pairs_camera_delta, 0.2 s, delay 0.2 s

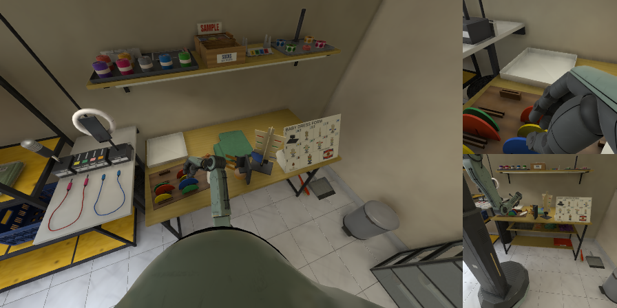R -252 114 888, -52 70 49, -40 -71 58, 14, tips 20 39 148, 31 73 150, 8 73 150, -13 48 80. Base. Head -10 49. Camera 1679, 0 -65 -76

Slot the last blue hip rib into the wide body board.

position x=-8 y=+28 z=+26 rotation rx=+0.0 ry=+0.3 rz=+0.4 grip=+1 thumb thumb_x=+0 thumb_y=+0 thumb_z=+0 index index_x=+0 index_y=-1 index_z=+0 middle middle_x=+0 middle_y=-1 middle_z=+0 ring ring_x=+0 ring_y=-1 ring_z=+0 | base forward=+0 left=+0 turn_left=+0.0
